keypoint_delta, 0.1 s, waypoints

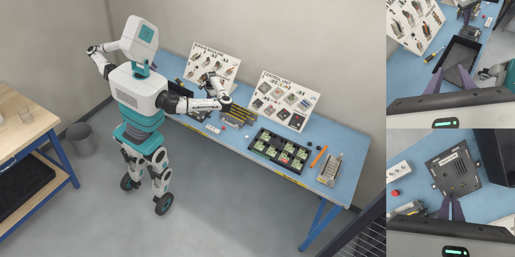R 170 1442 1544, 0 100 0, -37 0 93, 8. L -223 1254 1695, 58 82 0, 0 0 -100, 48. Base. Camera 1505, 3 74 67, 100 -4 0

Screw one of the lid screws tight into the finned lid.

R499502501496499507503499492 L500500500500500500501500500 B500500500
